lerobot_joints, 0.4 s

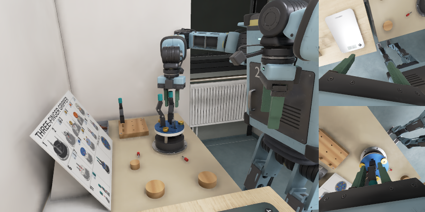R joints 107 57 -107 121 -89 79 9, 371 -253 181, 1 2 -100, -81 58 0, 34. L joints 98 50 -74 134 -78 102 -129, 290 194 284, 0 0 -100, -57 -82 0, 94. Torso joints 520. Base. Camera 663 553 473, -26 -91 -33, -96 29 -4
{"right_j1.pos": 107.1, "right_j2.pos": 56.8, "right_j3.pos": -106.5, "right_j4.pos": 121.2, "right_j5.pos": -89.5, "right_j6.pos": 79.1, "right_j7.pos": 9.1, "right_grip.pos": 31, "left_j1.pos": 97.9, "left_j2.pos": 50.4, "left_j3.pos": -74.0, "left_j4.pos": 134.3, "left_j5.pos": -77.6, "left_j6.pos": 101.6, "left_j7.pos": -129.4, "left_grip.pos": 86, "t1.pos": 520.0, "forward.pos": 0.0, "left.pos": 0.0, "turn_left.pos": 0.0}

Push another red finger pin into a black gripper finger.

{"right_j1.pos": 112.0, "right_j2.pos": 56.4, "right_j3.pos": -102.3, "right_j4.pos": 120.8, "right_j5.pos": -83.0, "right_j6.pos": 85.3, "right_j7.pos": 8.3, "right_grip.pos": 31, "left_j1.pos": 97.9, "left_j2.pos": 50.5, "left_j3.pos": -74.0, "left_j4.pos": 134.3, "left_j5.pos": -77.6, "left_j6.pos": 101.6, "left_j7.pos": -129.5, "left_grip.pos": 86, "t1.pos": 520.0, "forward.pos": 0.0, "left.pos": 0.0, "turn_left.pos": 0.0}
